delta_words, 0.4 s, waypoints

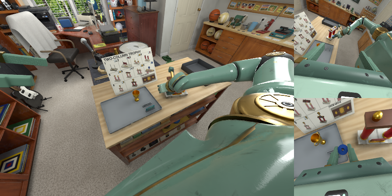R 98 442 461, -23 76 61, 94 1 35, 28. L -268 132 203, 85 37 39, 47 -15 -87, 110. Camera 619, 0 76 65, 100 0 0

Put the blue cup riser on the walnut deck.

R right 115 up 65 away 69 cw 11 close 10 L right 0
